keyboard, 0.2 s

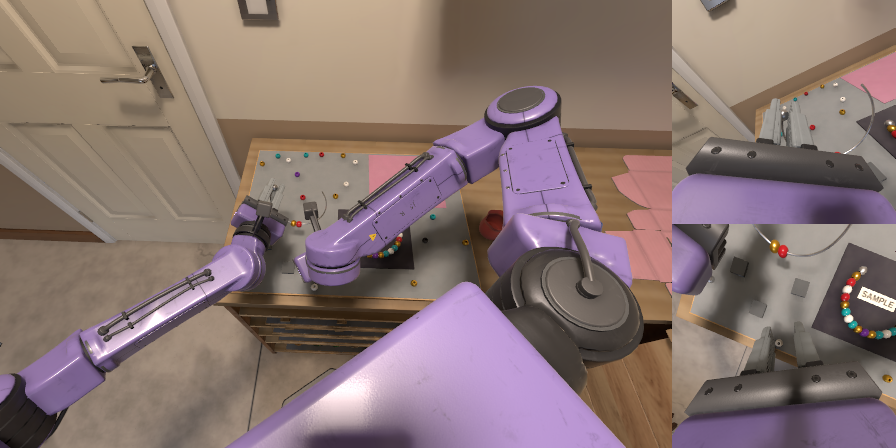R -45 602 280, -19 90 38, 87 -2 50, 30. L -135 534 423, 18 14 97, 81 54 -22, 13. Base. Head -32 58. Camera 1506, 0 85 53, 100 0 0

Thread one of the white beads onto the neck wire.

R> a4 f26 s11 i2 e1 j2 L> x13
